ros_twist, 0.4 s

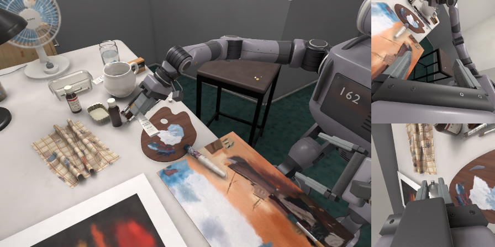R 677 -394 133, 70 -8 -71, -70 -27 -66, 24. L 428 50 196, 4 -97 -25, -70 -20 68, 94. Camera 871 218 663, -38 -62 -69, -85 53 -2

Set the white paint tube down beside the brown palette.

right_twist: {linear: {x: 0.035, y: -0.071, z: -0.088}, angular: {x: 0.17, y: 0.24, z: -0.62}}
right_gripper: {position: 0.020}
left_twist: {linear: {x: 0.000, y: 0.000, z: 0.000}, angular: {x: 0.00, y: 0.00, z: 0.00}}
left_gripper: {position: 0.094}
